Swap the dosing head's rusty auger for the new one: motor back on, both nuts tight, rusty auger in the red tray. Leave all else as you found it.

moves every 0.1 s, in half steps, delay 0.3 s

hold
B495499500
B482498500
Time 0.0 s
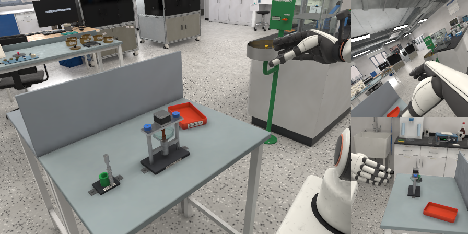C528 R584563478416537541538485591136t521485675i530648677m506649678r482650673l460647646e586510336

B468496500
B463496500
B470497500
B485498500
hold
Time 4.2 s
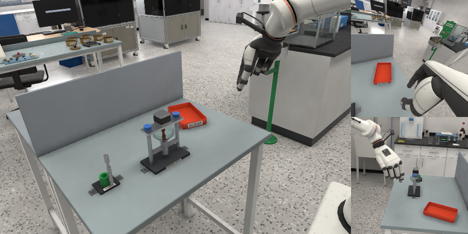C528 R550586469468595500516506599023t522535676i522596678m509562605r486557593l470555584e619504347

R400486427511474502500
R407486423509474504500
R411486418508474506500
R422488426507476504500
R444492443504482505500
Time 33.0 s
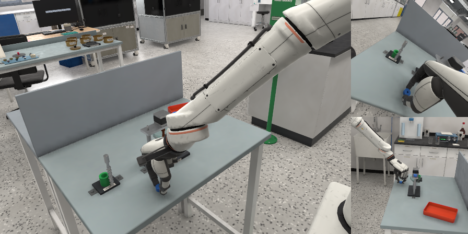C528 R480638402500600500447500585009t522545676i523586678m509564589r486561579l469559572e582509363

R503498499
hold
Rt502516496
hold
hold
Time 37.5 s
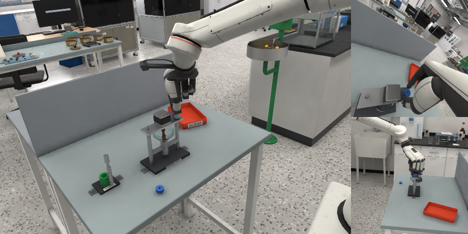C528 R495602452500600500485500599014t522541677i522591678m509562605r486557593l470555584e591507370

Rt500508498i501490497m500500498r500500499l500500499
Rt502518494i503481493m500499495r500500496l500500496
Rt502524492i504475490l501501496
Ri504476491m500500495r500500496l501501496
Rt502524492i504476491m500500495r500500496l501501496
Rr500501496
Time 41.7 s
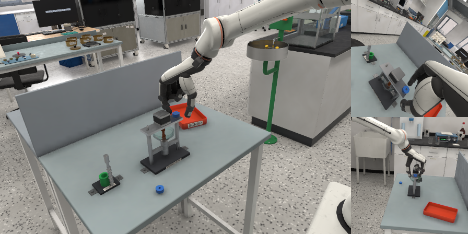C528 R500602453501600499412501548029t522531677i522602678m509562605r486558593l469557583e598506372

R483502440
R476500493i502492499
R465500556i501492499
R517502560i500498500
R575500522i499500500
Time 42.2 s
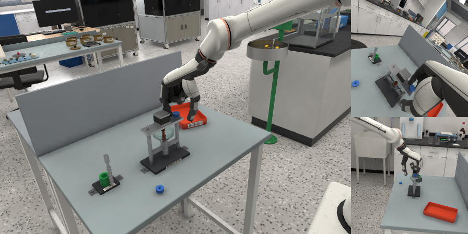C528 R498601444500600500412500548031t522531677i522605678m509562605r486557593l470555584e603504367

R544492489i499501500
R480496469
R466502448
R482502437
R476502493i502492500
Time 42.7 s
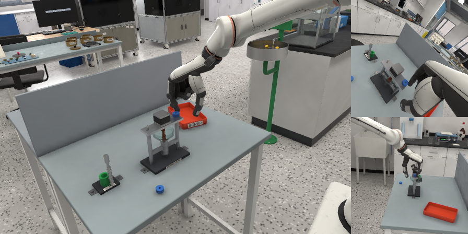C528 R503601452499600500412499548030t522531677i520603678m509562605r486557593l470555584e602505369

R465500556i501491499
R517502560i500498500
R575498522
R543492486
R478496468
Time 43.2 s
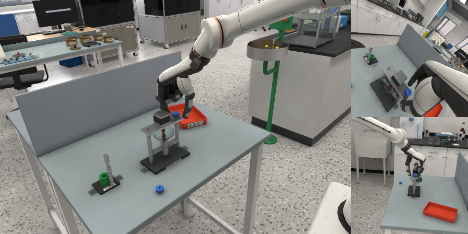C528 R495601452501600500412501547029t522531677i522601678m509562605r486557593l470555584e598506371

R464504449
R482504437
R477502491
R466500554i501492499
R517500560i500498500
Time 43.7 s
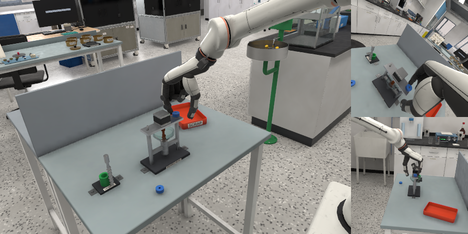C528 R499601446500600500412500548033t522531677i520609679m509562605r486557593l470555584e602505368

R574498523
R545494487i500501500
R478496468
R464502449
R482502437
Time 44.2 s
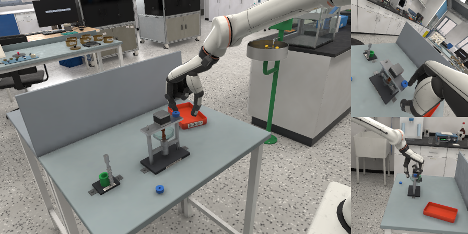C528 R504601453500600500412500548029t522531677i522602678m509562605r486557593l470555584e601505370

R477500491i501493499
R465498556i500492499
R516502559i500498500
R575500522
R545492487i500501500
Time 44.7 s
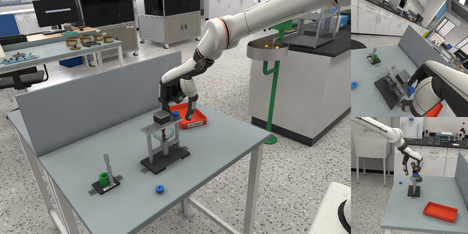C528 R496601448500600501412500548029t522531677i522602678m509562605r486557593l470555584e602505368

R478496468
R464502449
R481502439i501496500
R476500493i501492500
R466498554i501492500
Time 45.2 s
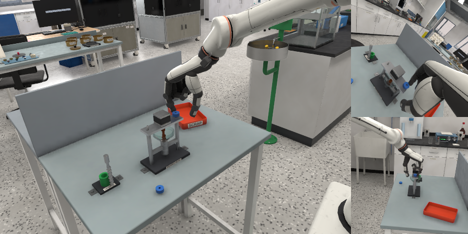C528 R500601450500600500412500548032t522531677i520607678m509562605r486557593l470555584e602505369

R518502558i500498500
R575500522i500501500
R545492487
R478496468
R464502449
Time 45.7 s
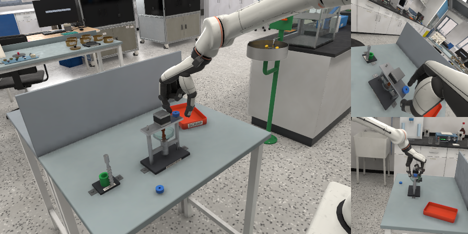C528 R500602453501600499412501547029t522531677i522601678m509562605r486557593l470555584e598506372

R483502440i501496499
R477500491i501492499
R466498554i501492499
R516500559i500498500
R575500522
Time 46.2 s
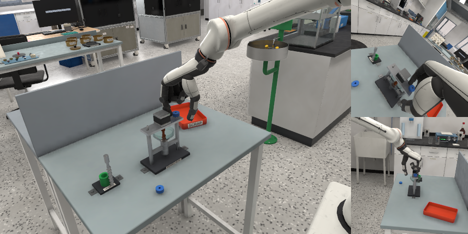C528 R498601444500600500412500548031t522531677i521605678m509562605r486557593l470555584e603504367

R543494486i499501500
R481496468
R464502449
R481502439
R476500493i502492500
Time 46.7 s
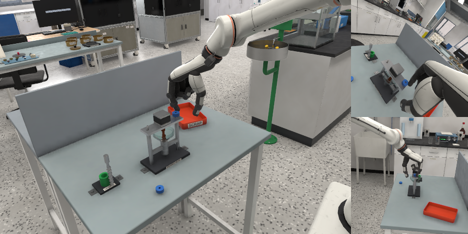C528 R503600452499600500412499548030t522531677i520603678m509562605r486557593l470555584e603505369

R465500556i502492500
R514502561i500498500
R574500523
R545494487
R478496468
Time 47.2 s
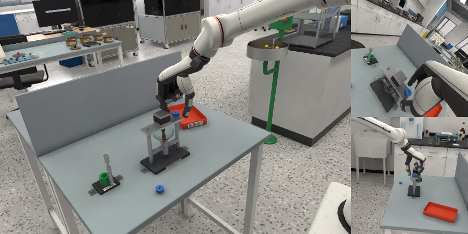C528 R495601452501600500412501547029t522531677i522601678m509562605r486557593l470555584e598505371

R464502449
R484502438
R477502491
R466500554i501492499
R517502557i500497500
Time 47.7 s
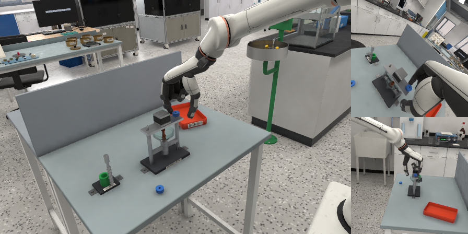C528 R499600447500600500412500548033t522531677i520608679m509562605r486557593l470555584e602505368

R578500524i500499500
R572494501i500501500
R528496497
hold
hold
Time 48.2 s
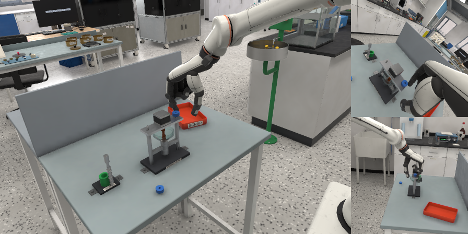C528 R505601453500600500412500548029t522531677i522601678m509562605r486557593l470555584e602505370

hold
hold
R473498486
R448498470
R463498448
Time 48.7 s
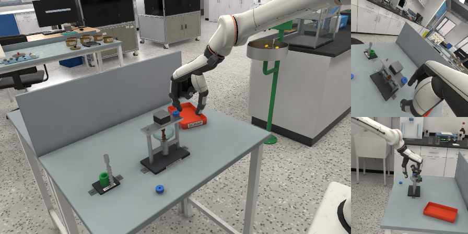C528 R506601453500600500412500548029t522531677i522602678m509562605r486557593l470555584e603504369

R486500439i501497500
R479498495i501494500
R466498557i500493499
R517502560i500498500
R577500521i499500500
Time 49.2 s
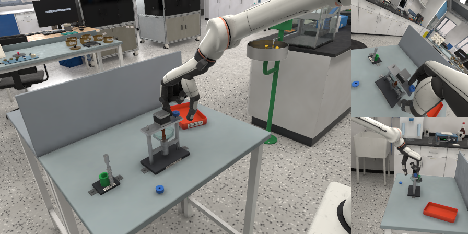C528 R498600444500600500412500548030t522531677i522604678m509562605r486557593l470555584e603504367

R547492488i500501500
R481496470
R464502449
R483502436
R484500477i501493499
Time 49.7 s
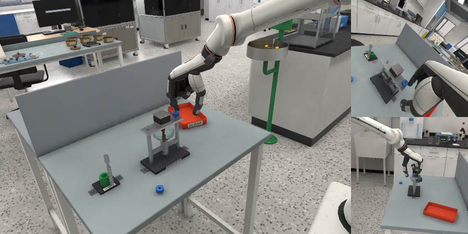C528 R503600452499600501412499548030t522531677i521603678m509562605r486557593l470555584e603505369

R468498529i501493499
R476500546i500498500
R496500534i499500500
R506498516
hold
